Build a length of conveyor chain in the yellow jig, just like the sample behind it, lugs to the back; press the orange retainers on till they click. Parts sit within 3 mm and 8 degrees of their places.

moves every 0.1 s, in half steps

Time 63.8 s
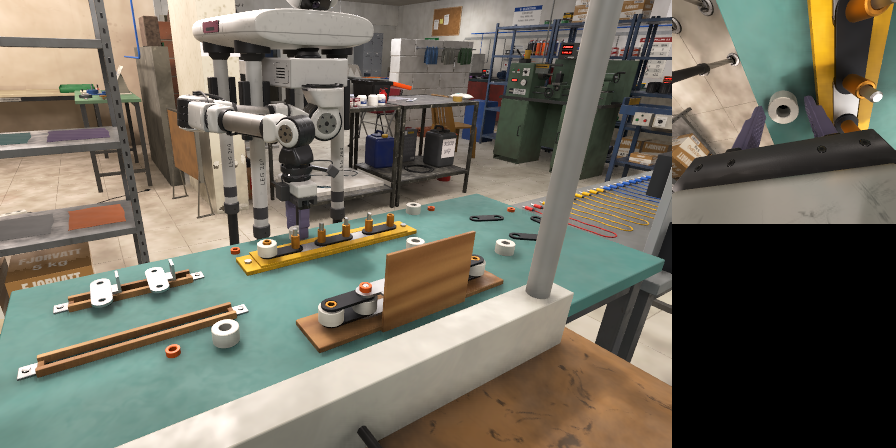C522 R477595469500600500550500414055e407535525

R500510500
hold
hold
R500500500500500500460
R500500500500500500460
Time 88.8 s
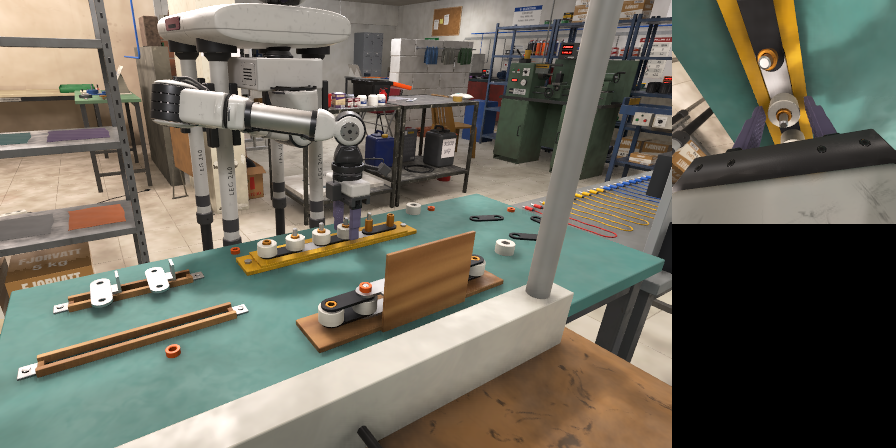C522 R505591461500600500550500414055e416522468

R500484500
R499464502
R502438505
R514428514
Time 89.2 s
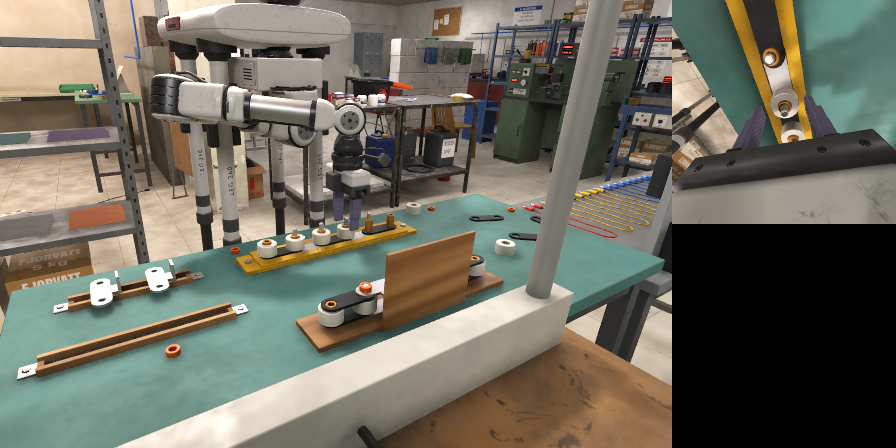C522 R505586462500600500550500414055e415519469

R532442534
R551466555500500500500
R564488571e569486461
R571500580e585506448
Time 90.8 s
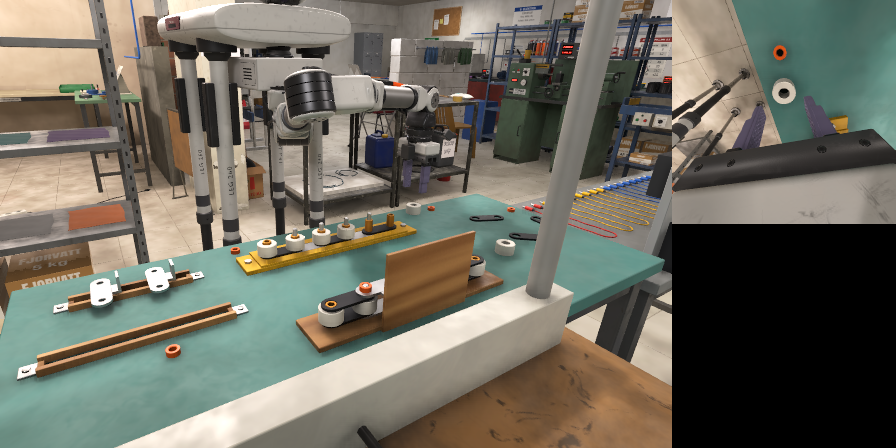C522 R553581513500600500551500414055e486516453

R500500500
hold
hold
R500508500
R500520500
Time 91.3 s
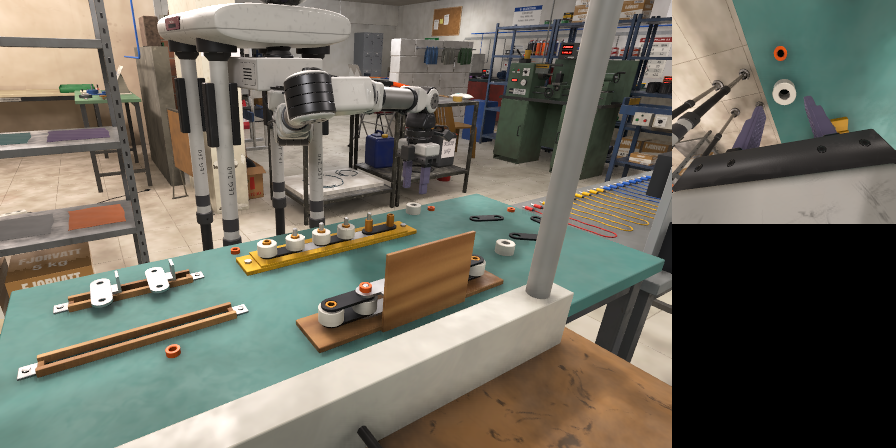C522 R553582513500600500551500414055e486517453

R503540499
R503552499
R503552499
R502544501500500500500
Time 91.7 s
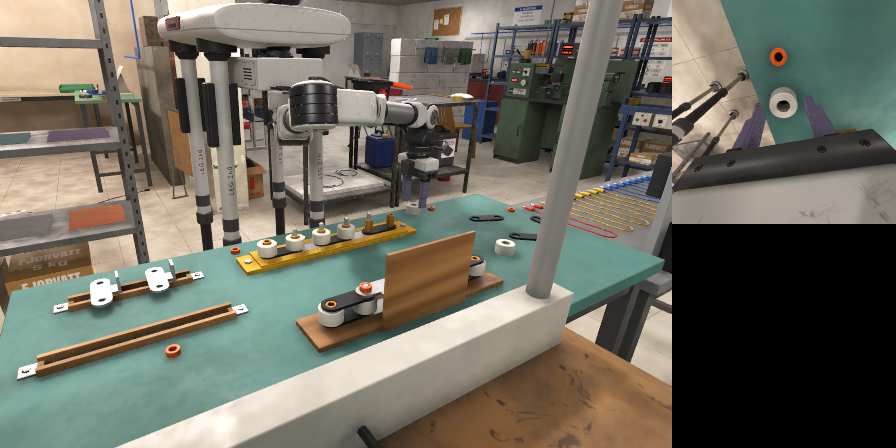C522 R553592513500600500551500414055e488521452

R500532500
R500520500
R500510500
hold
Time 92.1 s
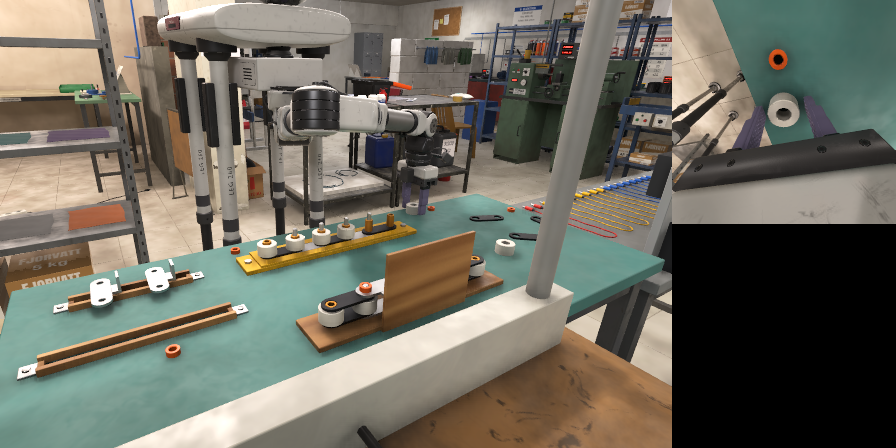C522 R553596513500600500551500414055e489523452

hold
R500498500500500500460
R500500500500500500460
R500500500500500500460
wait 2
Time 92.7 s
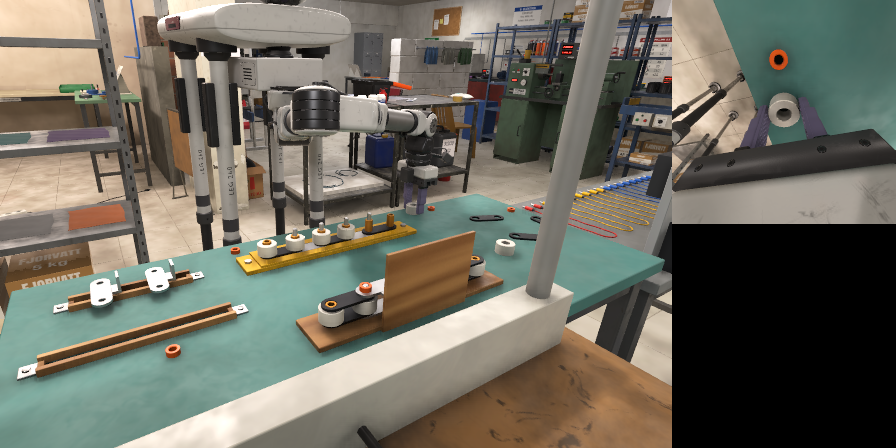C522 R553596513500600500551500414039e489523452

R500500500500500500460
hold
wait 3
R500486500
R498470499
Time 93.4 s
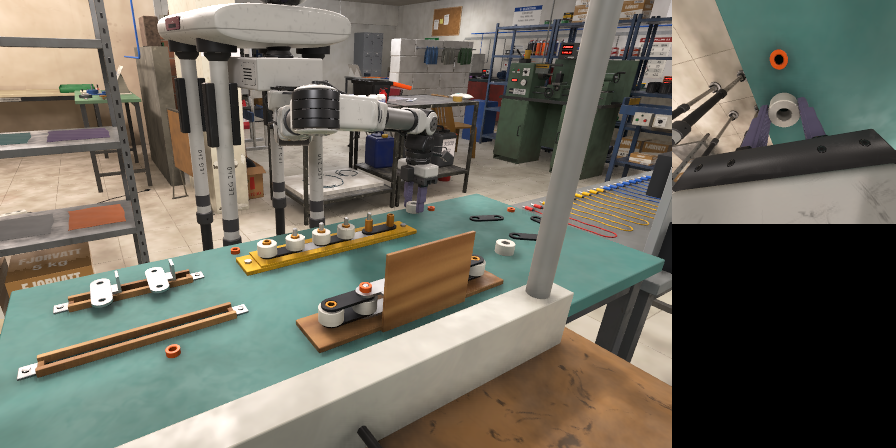C522 R553594513500600500551500414038e489523452

R497444497
R495424491
R485422479
R469434460
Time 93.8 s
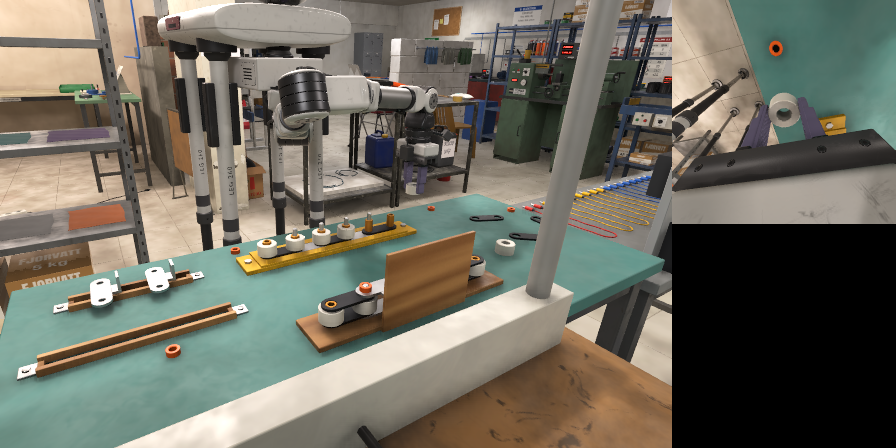C522 R551581511500600500551500414038e483516452

R453458438
R442480425
R436494418
R434498416
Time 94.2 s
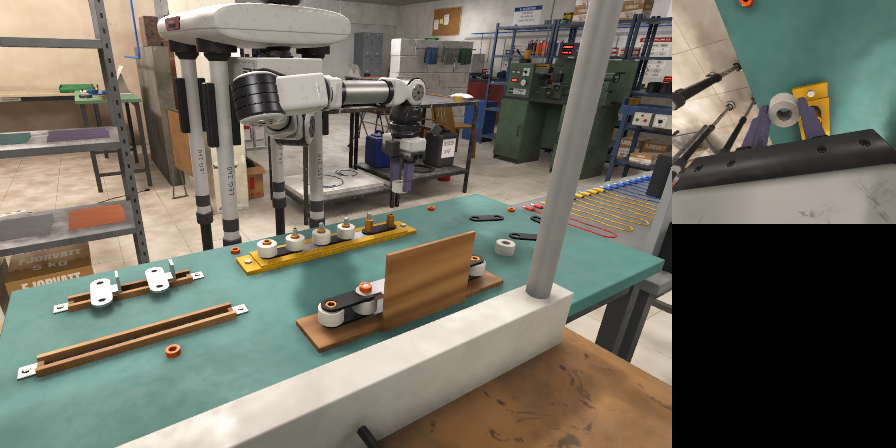C522 R538575494500600500551500414038e462518451

R436500417e396534508
R436500418499500502500e402532515
R437502419
R442502423
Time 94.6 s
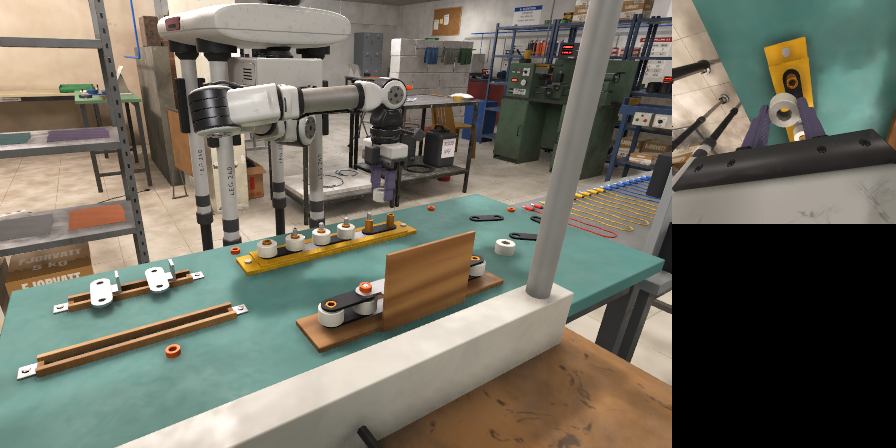C522 R525575477500600500551500414038e440524454

R453504440
R467508459
R483508478
R494508489
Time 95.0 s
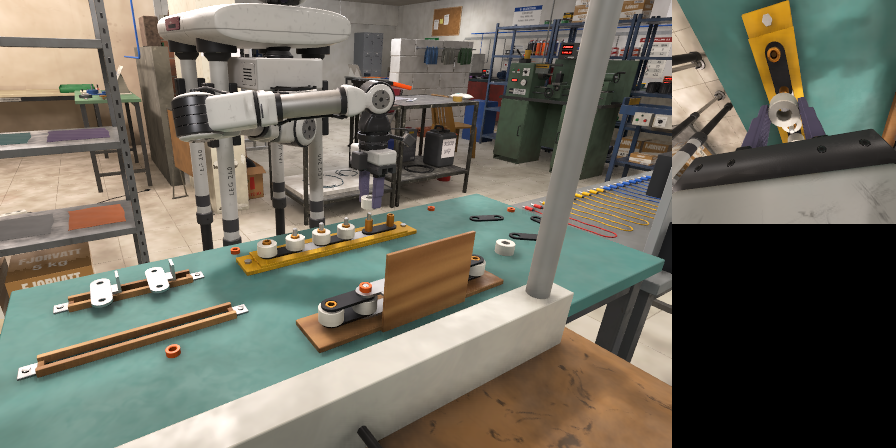C522 R519577469500600500551500414038e430527458

hold
hold
hold
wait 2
R501514503
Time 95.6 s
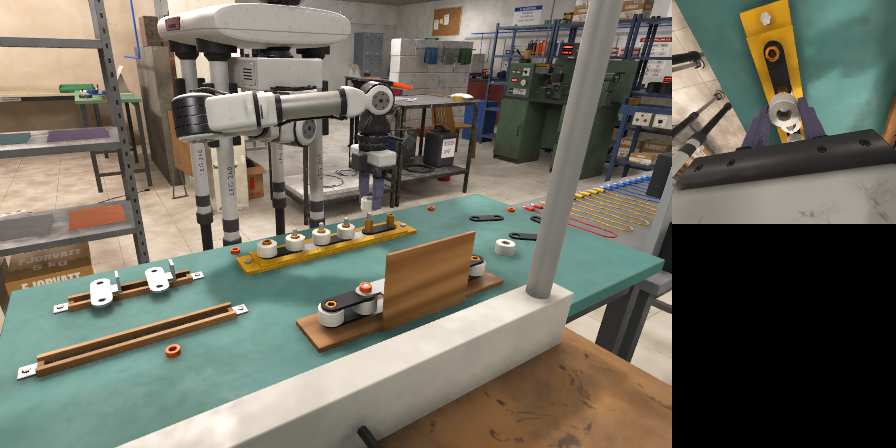C522 R519577469500600500551500414038e430528458

R502530505
R501536503
R499532502
R500534500
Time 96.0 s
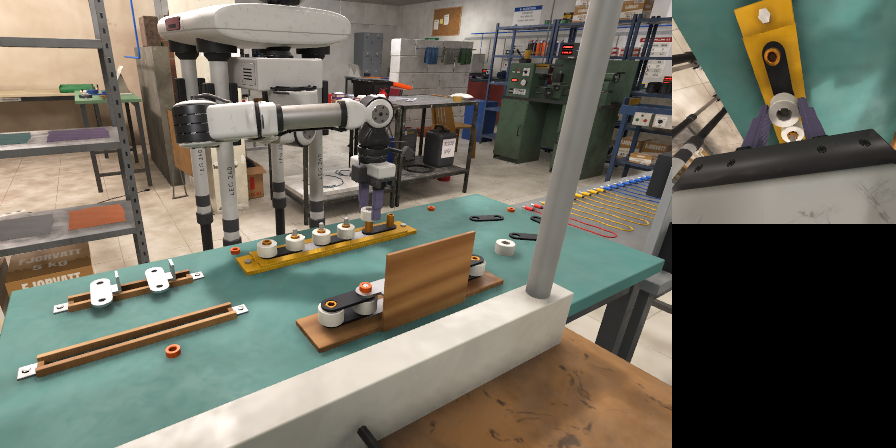C522 R519585470500600500551500414038e430531457

R500538500
R500536500
R500528500
R500514500
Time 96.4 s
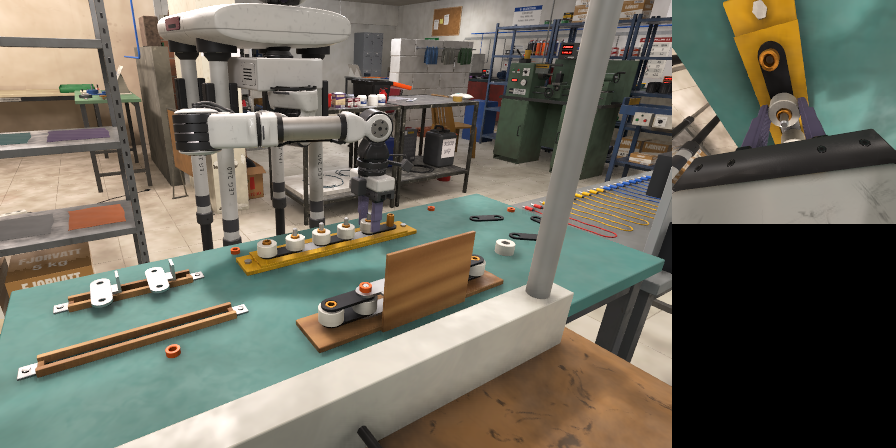C522 R519591470500600500551500414038e430534457

hold
hold
hold
hold
R500500500
hold
hold
hold
R500500500500500500517
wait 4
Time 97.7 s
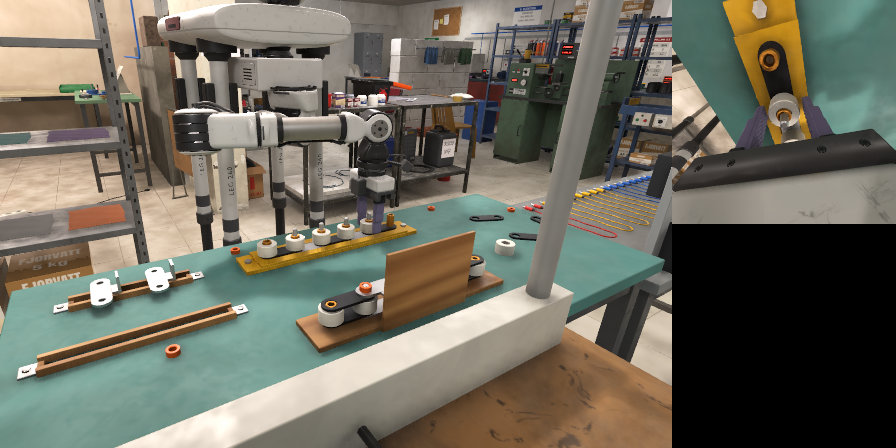C522 R519591470500600500551500414055e430534457

hold
R500496500
R500484500
R502466501
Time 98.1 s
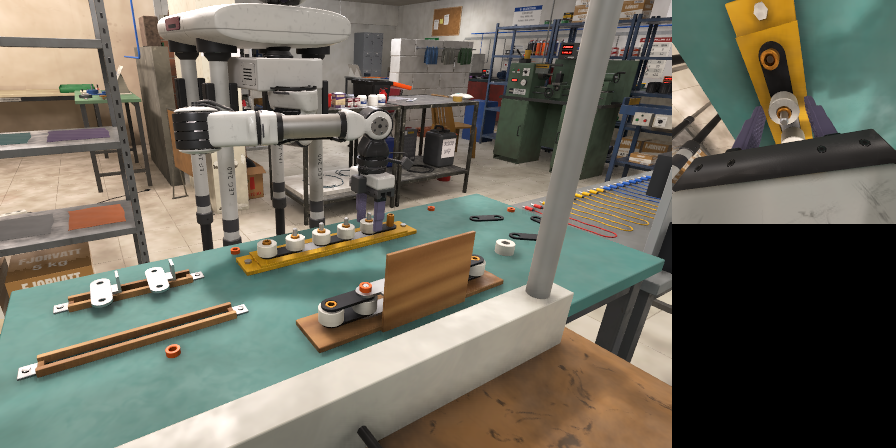C522 R519589470500600500551500414055e430534457

R504442500
R514430497
R535442493
R561464488
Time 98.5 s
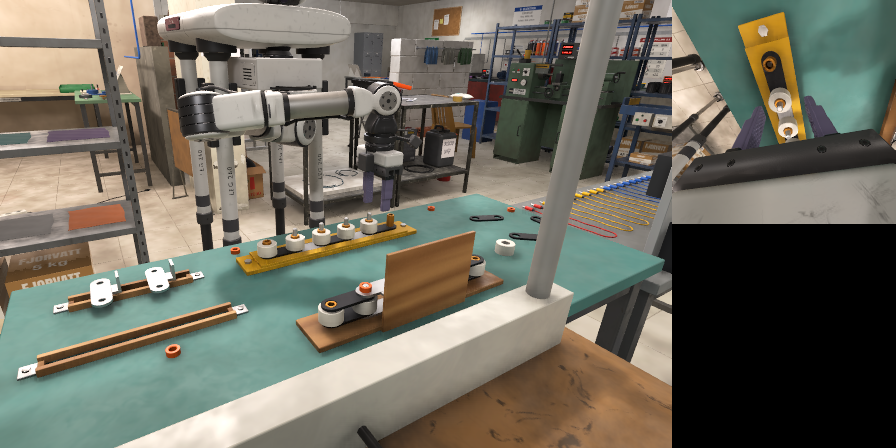C522 R524576469500600500551500414055e434527456

R585484480
R597496478
R604502477
R604502477
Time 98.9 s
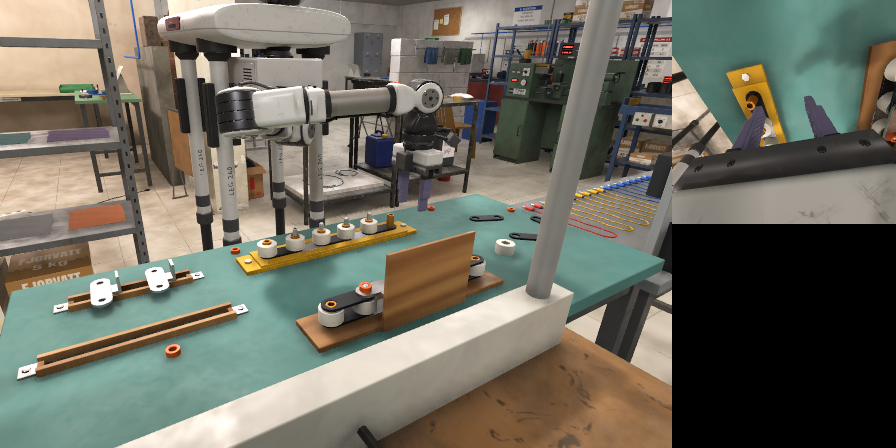C522 R545576464499600500551501414055e453524451

R604502477
R604502477
R604502477
R604502477
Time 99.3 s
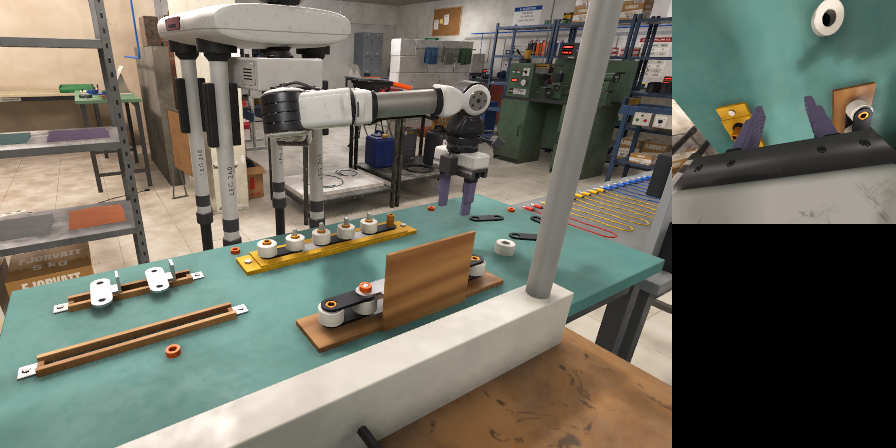C522 R566576459499600500551501414055e475524449

R605504475
R602508476
R595516478
R581522481499502497500
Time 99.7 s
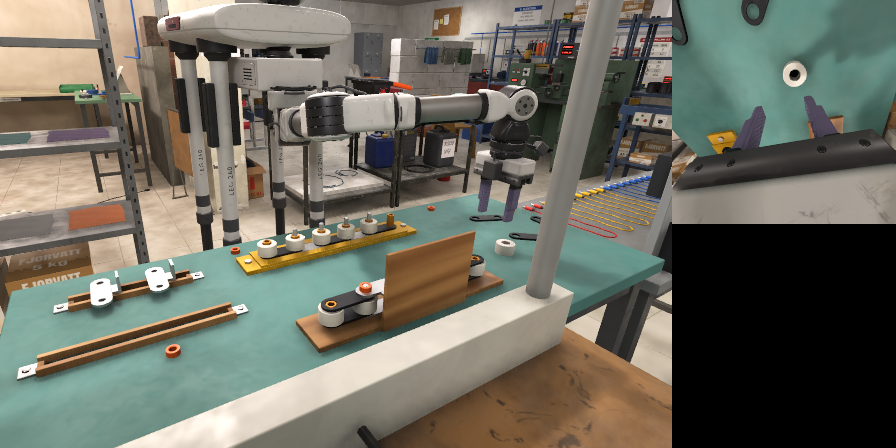C522 R587578454499600500551501414055e496525453

R555522485
R531518493
R512510496
hold
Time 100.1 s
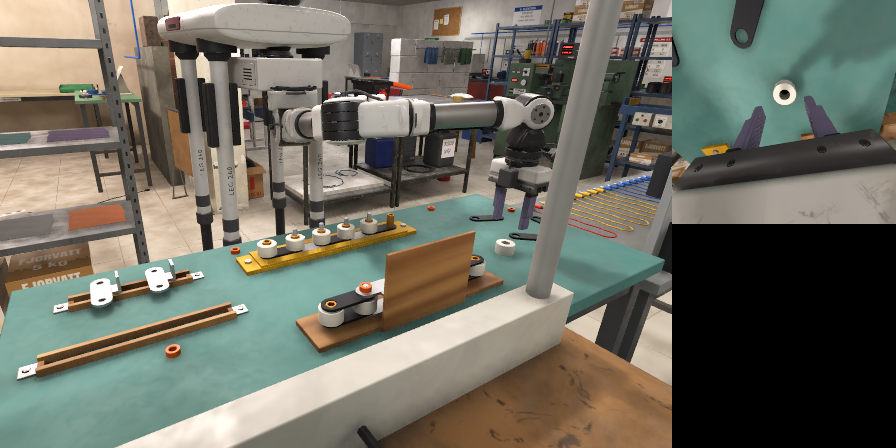C522 R593581453499600500550500413055e503528455

hold
hold
hold
R500510500
R498522499
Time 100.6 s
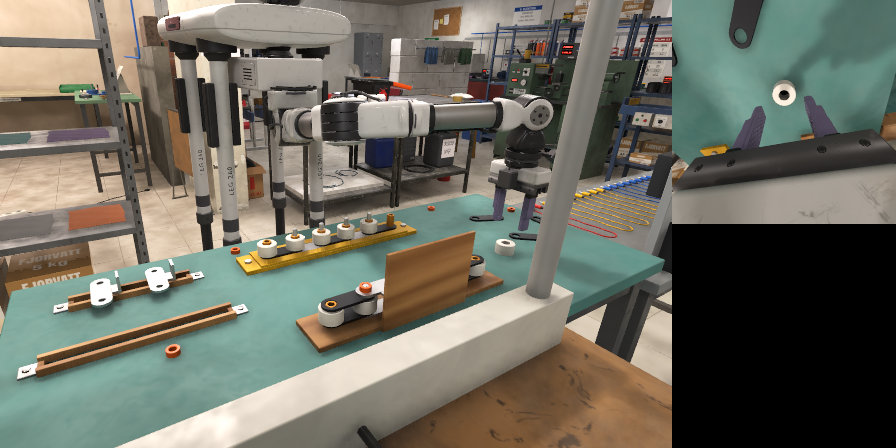C522 R593582453500600500550500413055e503528455

R499540497
R501554496
R501556498
R500546500
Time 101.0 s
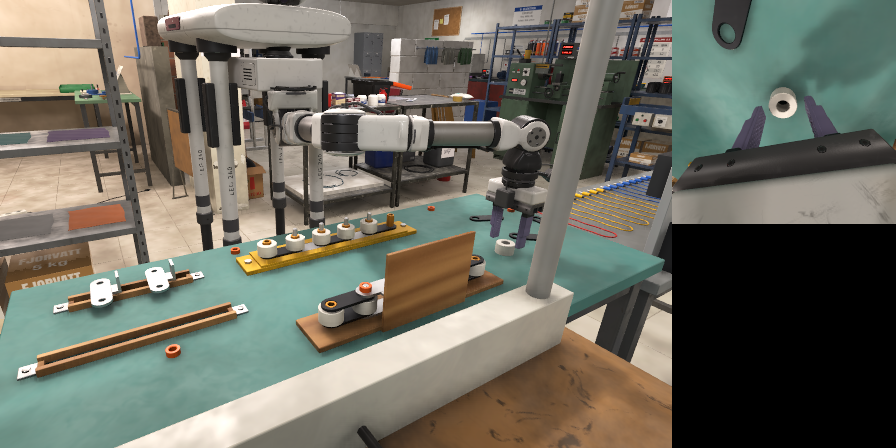C522 R593593453500600500550500413055e503533454

R498532499
R498522499
R500510500
hold
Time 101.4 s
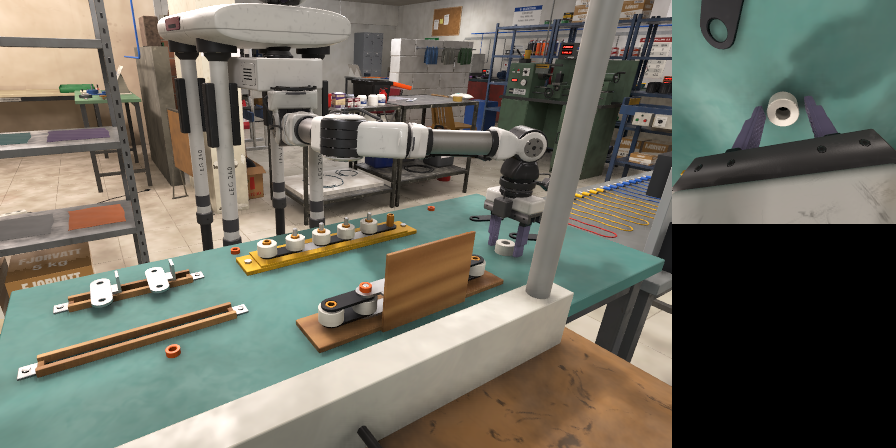C522 R593597453500600500550500413055e503535454

hold
R500500500502500501460
R500500500502500501460
R500500500500500500460
hold
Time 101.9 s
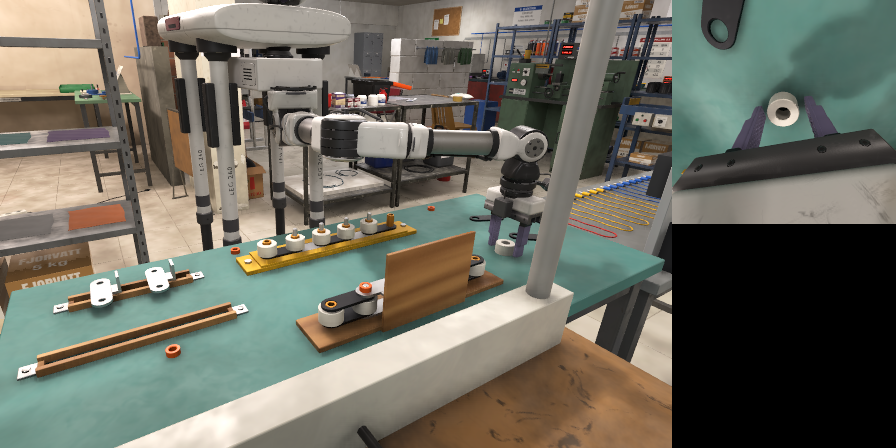C522 R593597453499600501550501414055e503535454

hold
R500500500500500500460
hold
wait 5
R500488500
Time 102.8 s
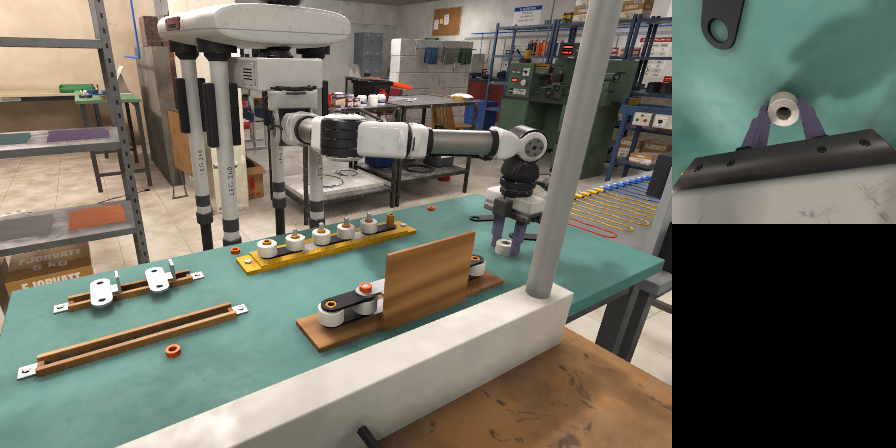C522 R593596453499600500550501413038e503535454

R500472500
R498444499
R492424503
R474420511
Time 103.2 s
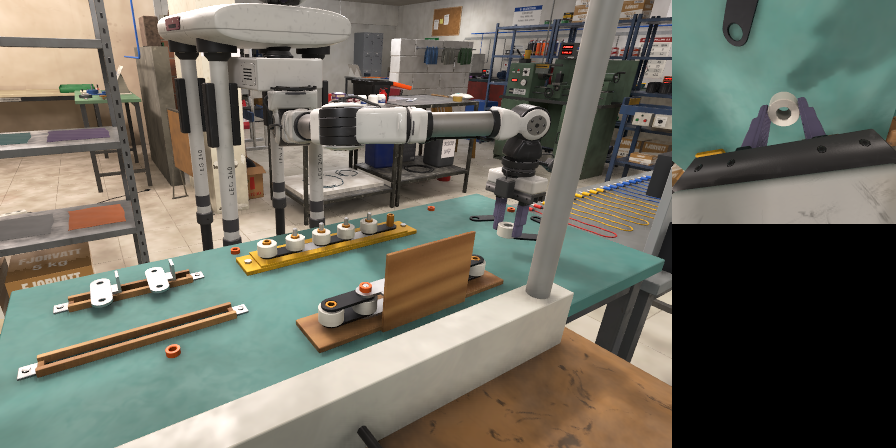C522 R592584453500600500550500413038e502530454

R456432519
R433456527e438480484
R413478534
R404492537
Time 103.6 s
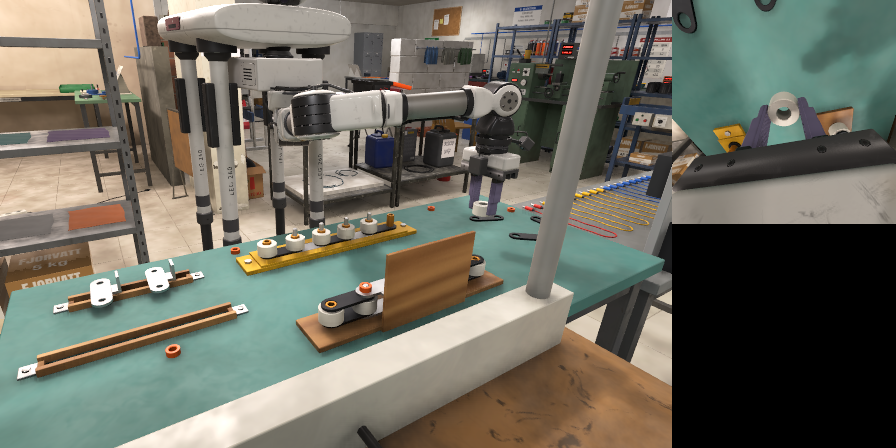C522 R576576459500600500550500413038e489525451

R403498539
R403502539
R403502539
R403502539
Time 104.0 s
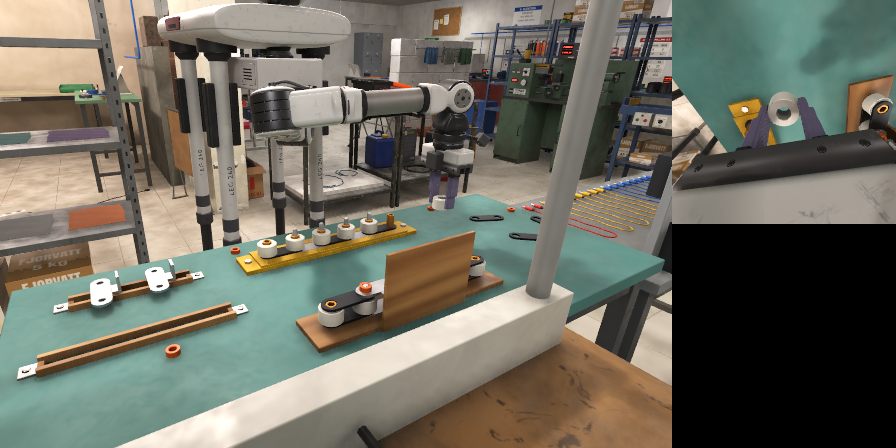C522 R556575467500600500550500413038e470523449

R405502540
R405502538
R412504536
R431506528
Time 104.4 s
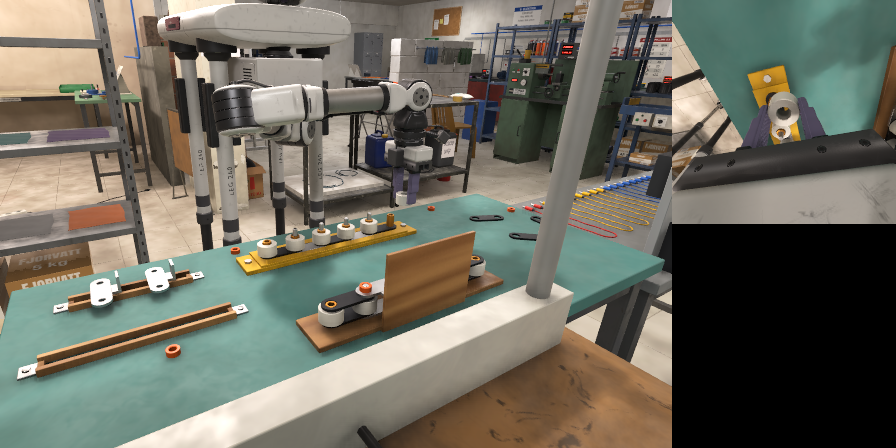C522 R537576475500600500550500413038e452523451

R453508520
R474508511
R490508504
hold
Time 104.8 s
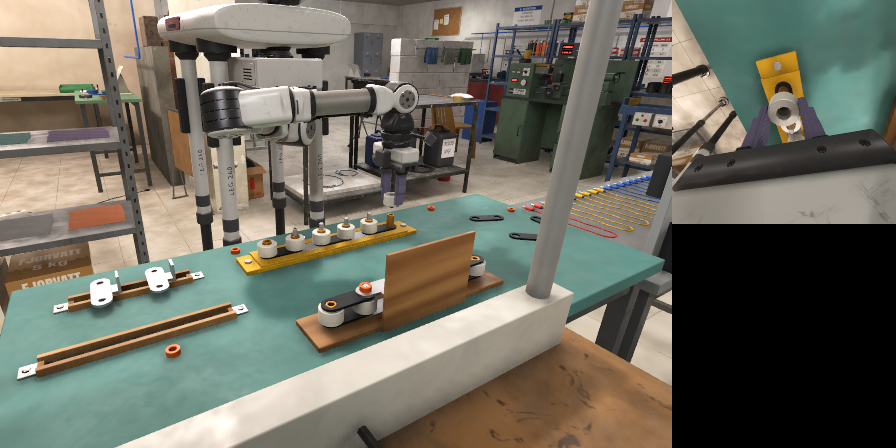C522 R532577477500600500550500413038e446524452

R500502500
hold
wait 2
R500514500
R499528502498500499500
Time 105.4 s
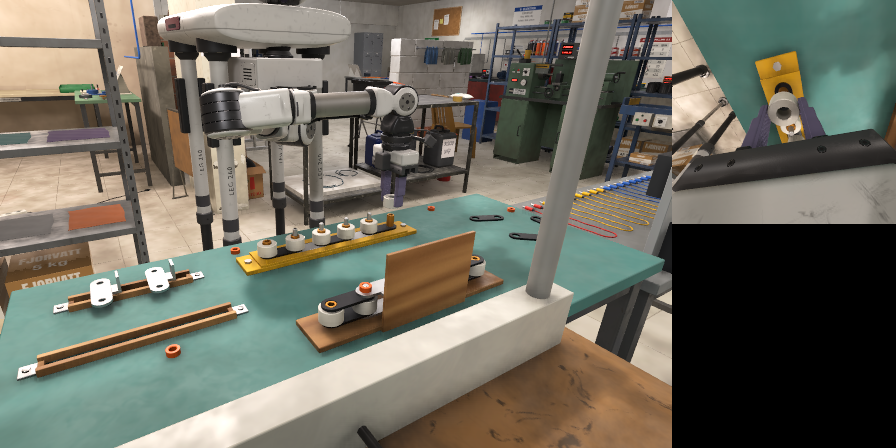C522 R532579477500600500550500413038e446525452

R499534502
R499532502
R500536500
R501538498
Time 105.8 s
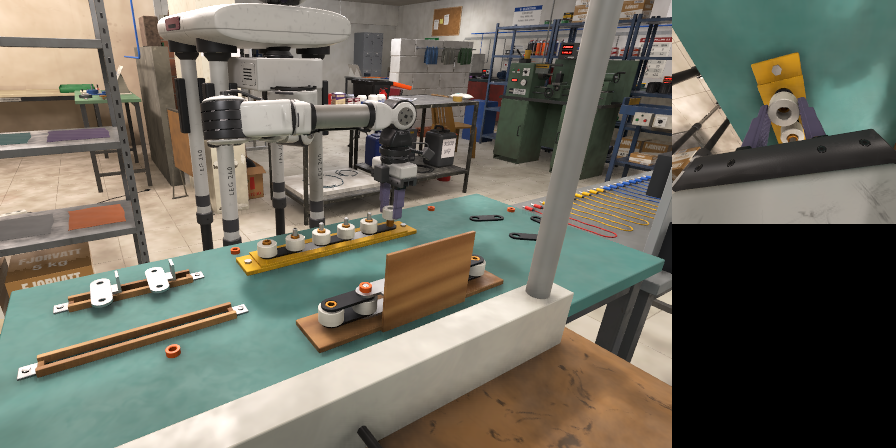C522 R532587477500600500550500413038e446528452

R500534500
R500526500
R500514500
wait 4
R500500500
hold
hold
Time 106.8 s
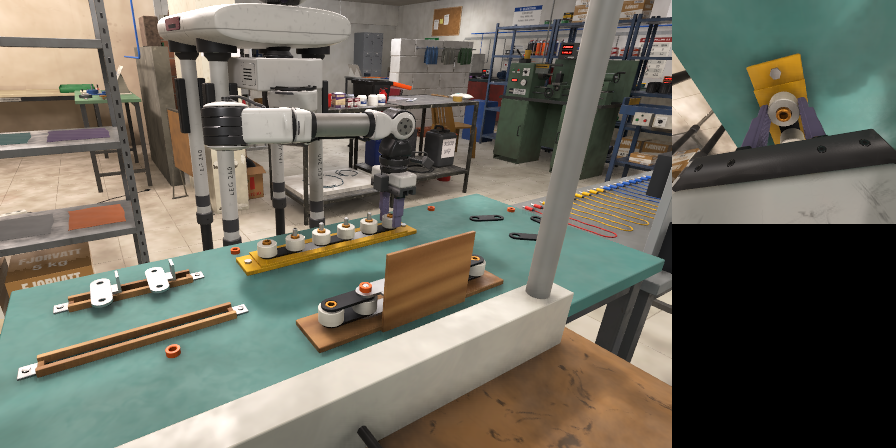C522 R532591477500600500550500413038e446530451

hold
R500500500500500500517
hold
hold
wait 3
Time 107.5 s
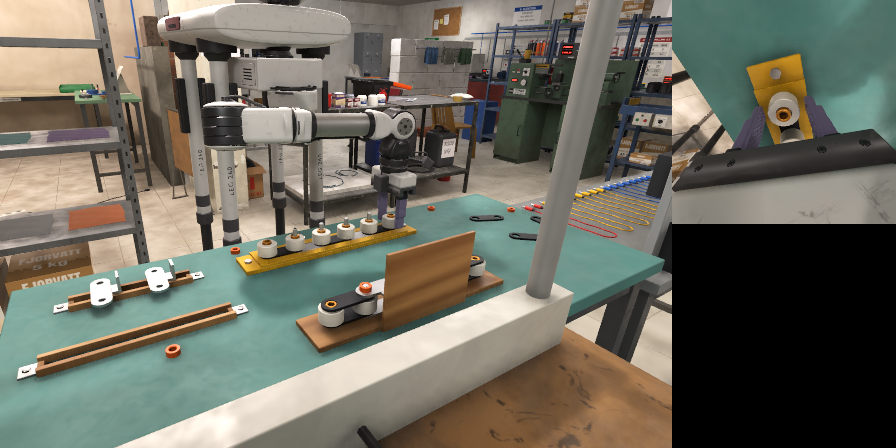C522 R532591477500600500550500413055e446530451

R500496500
R500484500
R500466500500496500500
R504442501500490500500
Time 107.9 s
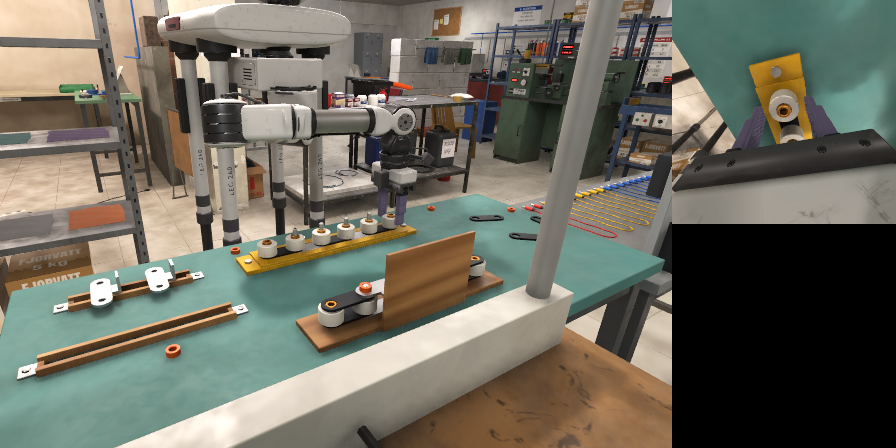C522 R532588477500600500551500414055e446529451

R516430504500482500492
R538442507500472500500
R564464512502466501500
R586486517502464501500
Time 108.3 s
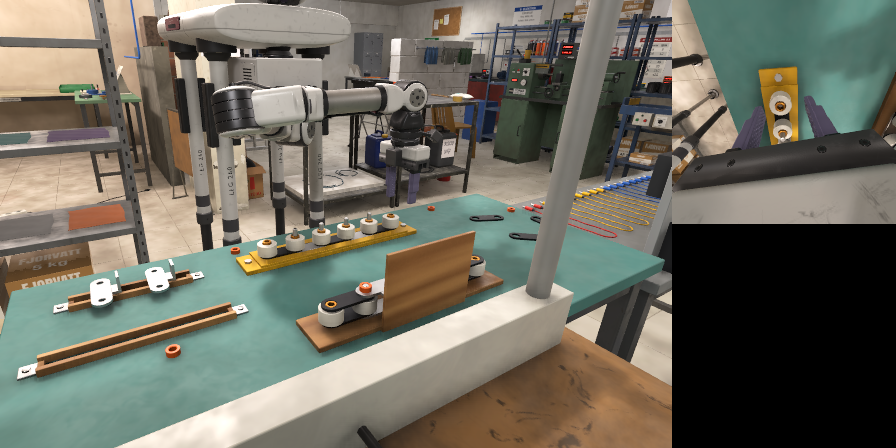C522 R540576479500600500566500425055e454524451

R598498518500464500500
R602502519498464499500
R602500519498462499500
R602500519500462500500
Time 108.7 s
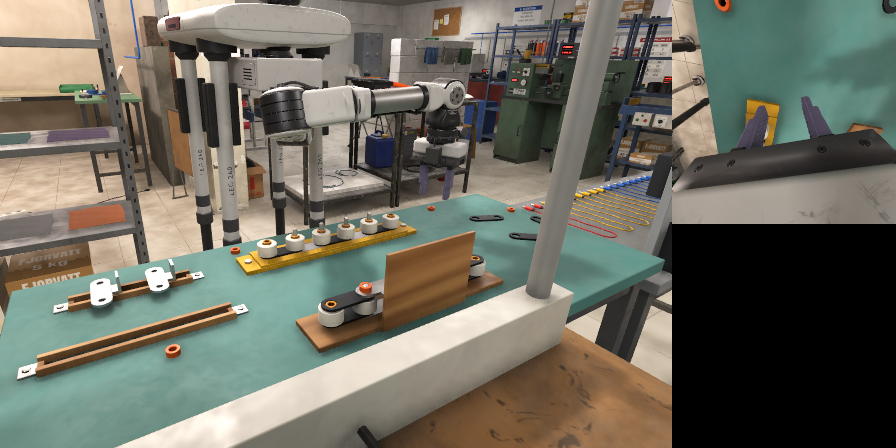C522 R561576483499600500584501445047e478524450

R604502520501464498500
R604502520501464498500
R603502517499464497500
R603502517499464497500
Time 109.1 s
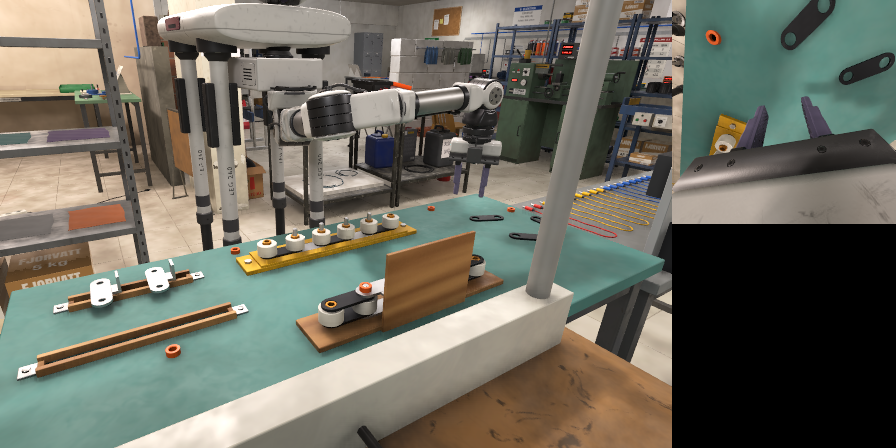C522 R583576487499600500595501470047e499525454

R604502520501462498500
R604502520500462500500
R603502517498464499500
R603502517499464497500
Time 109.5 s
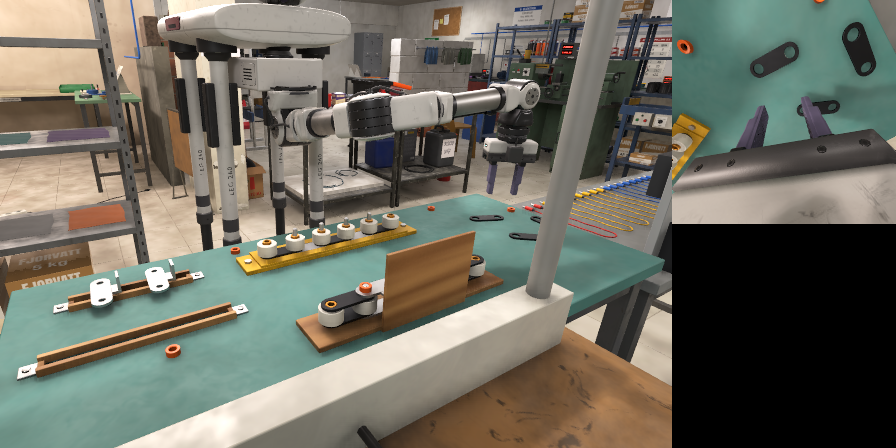C522 R604576491499600500600501497047e520527464

R605504518501464498500
R605506518501466498500
R600510518499468497500
R588516516499468497500
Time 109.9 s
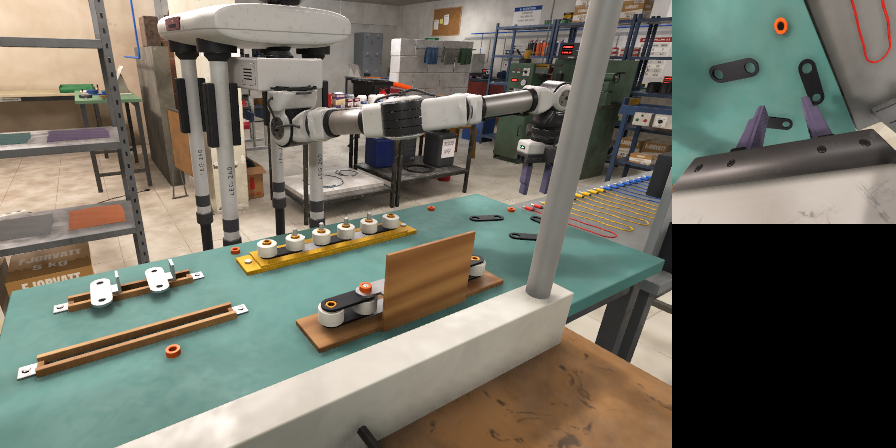C522 R626577495499600501598501522047e538529481

R571522511499470497500
R545520505499478497500
R523514501498488499500
hold
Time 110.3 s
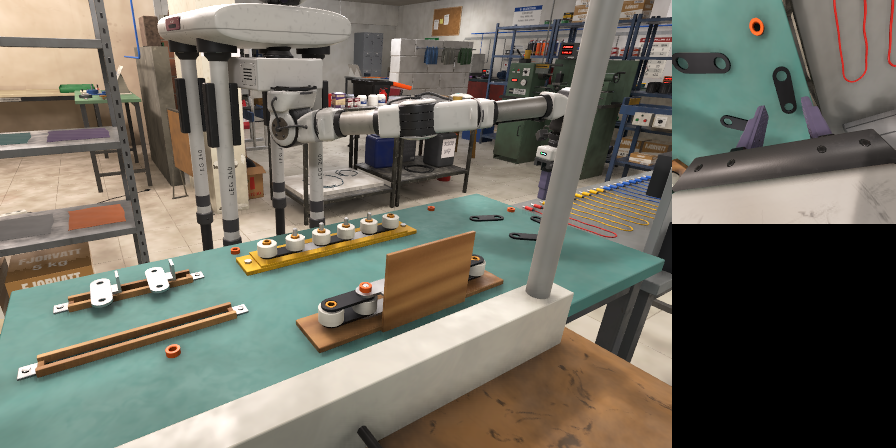C522 R637581497499600500593501537047e547531494

hold
hold
hold
hold
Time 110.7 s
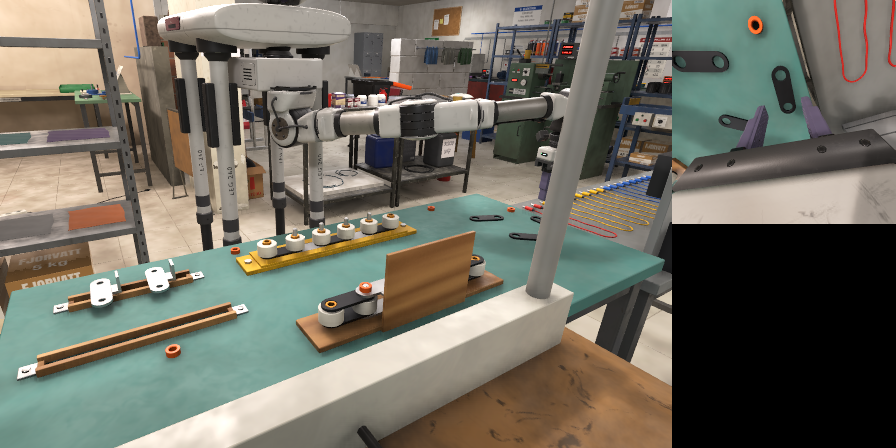C522 R637581497499600500593501538047e547531494

R500510500
R501524498501500498500
R501546496
R502560494
